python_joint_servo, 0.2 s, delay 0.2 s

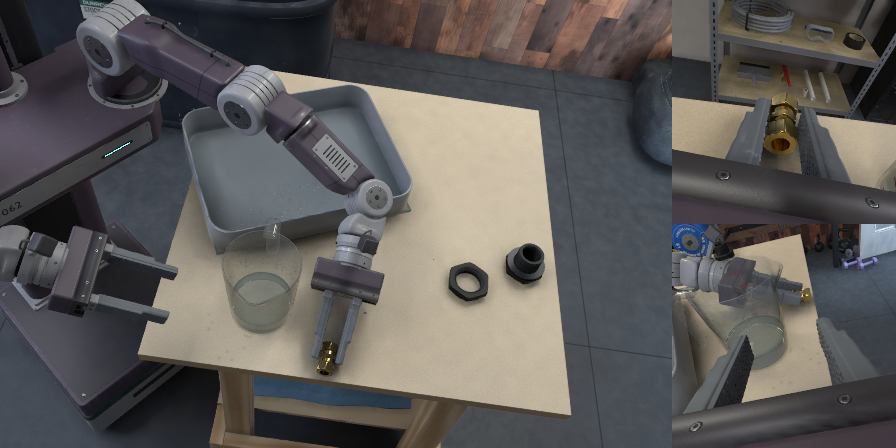R joints 5 21 136 122 54 21, 498 -46 138, 68 63 -38, 68 -73 0, 60. L joints 14 80 39 78 65 67, 696 108 23, 48 -79 -37, -85 -52 0, 28. Torso joints 620. Camera 938 -251 978, -35 47 -81, 70 70 10
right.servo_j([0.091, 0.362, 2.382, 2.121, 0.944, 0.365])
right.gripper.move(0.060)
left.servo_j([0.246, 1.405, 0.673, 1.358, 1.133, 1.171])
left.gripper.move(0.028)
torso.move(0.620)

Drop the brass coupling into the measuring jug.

left.servo_j([0.244, 1.386, 0.681, 1.354, 1.134, 1.183])
left.gripper.move(0.000)
